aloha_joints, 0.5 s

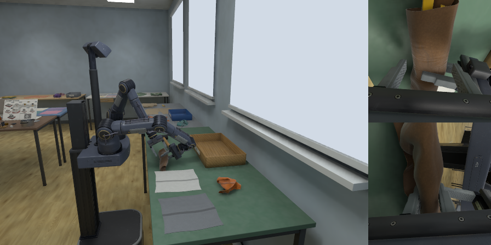R joints 8 80 19 56 -17 106 -64, 423 -116 39, -86 13 -50, -50 -1 86, 26. L joints -65 60 -33 118 -39 -13 -7, 410 -81 68, 42 -29 -86, 90 1 44, 79. Torso joints 594. Base. Camera 312 -1622 688, 17 95 -25, 99 -17 0
[-1.133, 1.052, -0.569, 2.061, -0.678, -0.219, -0.130, 0.72, 0.142, 1.398, 0.323, 0.981, -0.292, 1.845, -1.120, 0.24, 0.594, 0.000, 0.000, 0.000]

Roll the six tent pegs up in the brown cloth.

[-1.129, 1.105, -0.587, 2.040, -0.694, -0.257, -0.099, 0.72, 0.142, 1.400, 0.323, 0.979, -0.292, 1.846, -1.121, 0.21, 0.594, 0.000, 0.000, 0.000]
